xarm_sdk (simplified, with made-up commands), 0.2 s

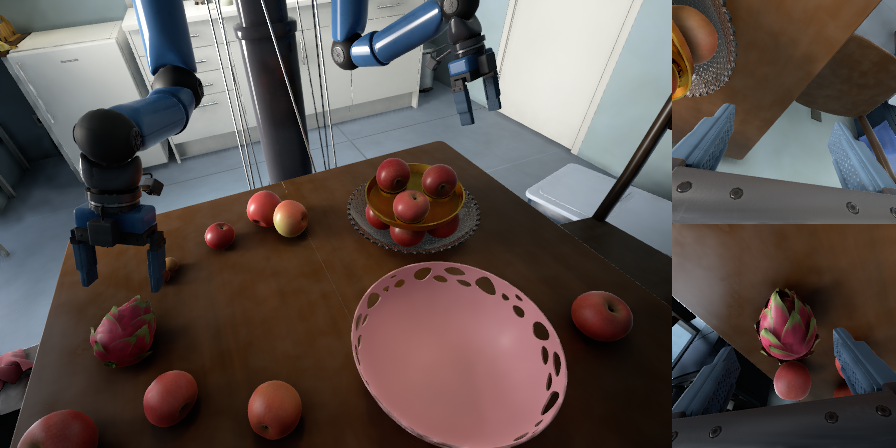R 560 -366 129, 27 -27 -93, 30 94 -19, 94. L 382 388 195, 39 16 -90, -39 92 0, 94. Base. Camera 1023 -126 544, -74 18 -65, 29 95 -6
right.set_servo_cartesian([560.3, -365.8, 129.1, -168.5, 19.2, 166.1])
right.set_gripper_position(849)
left.set_servo_cartesian([381.9, 387.5, 195.0, -179.9, 25.2, -157.2])
left.set_gripper_position(848)
base.move(0.0, 0.0, 0.0)

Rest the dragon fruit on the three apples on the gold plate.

right.set_servo_cartesian([562.7, -367.6, 123.4, -168.4, 19.4, 166.2])
left.set_servo_cartesian([381.9, 387.8, 194.8, -179.9, 25.2, -157.2])
